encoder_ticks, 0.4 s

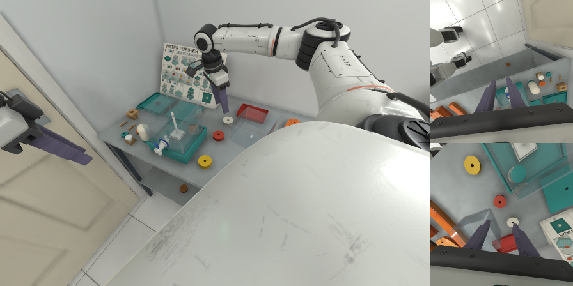R joints 100 64 -104 81 85 -94 130, 471 -501 177, -9 -21 -97, 91 -41 0, 63. L joints 83 10 -63 72 83 -99 -29, 525 -13 260, 0 -26 -97, 100 3 0, 30. Torso joints 383. Base. Head -49 49. Camera 122 -59 569, 44 -50 -75, -75 -66 0
3186,2777,864,2967,3017,975,3528,63,2997,2165,1333,2869,2991,918,1722,30,383,0,0,2048,1494,2601

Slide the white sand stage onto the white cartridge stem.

3089,2733,847,2752,3034,1093,3427,77,2998,2165,1333,2868,2991,917,1722,30,382,0,0,2048,1494,2601
